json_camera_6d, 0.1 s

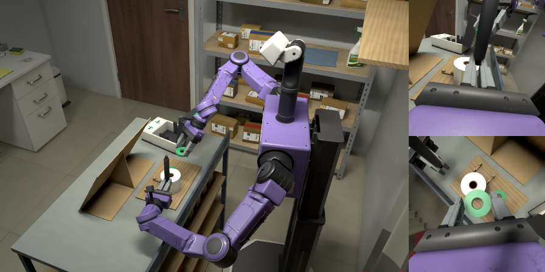R -97 60 1610, -50 83 23, -52 -51 69, 57. L -154 192 1528, 27 -58 77, 96 17 -21, 11. Base. Camera 1222, 0 -79 -61
{"right": {"position": [-0.097, 0.060, 1.610], "rotation": [-0.688, -0.225, -0.690, -0.522, -0.508, 0.685], "gripper": 0.057}, "left": {"position": [-0.154, 0.192, 1.528], "rotation": [0.003, -0.795, -0.606, 0.963, 0.165, -0.212], "gripper": 0.011}, "base": [0.000, 0.000, 0.000]}

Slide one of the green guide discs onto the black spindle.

{"right": {"position": [-0.110, 0.039, 1.552], "rotation": [-0.673, -0.225, -0.704, -0.545, -0.493, 0.678], "gripper": 0.047}, "left": {"position": [-0.154, 0.192, 1.527], "rotation": [0.003, -0.795, -0.607, 0.963, 0.165, -0.212], "gripper": 0.000}, "base": [0.000, 0.000, 0.000]}
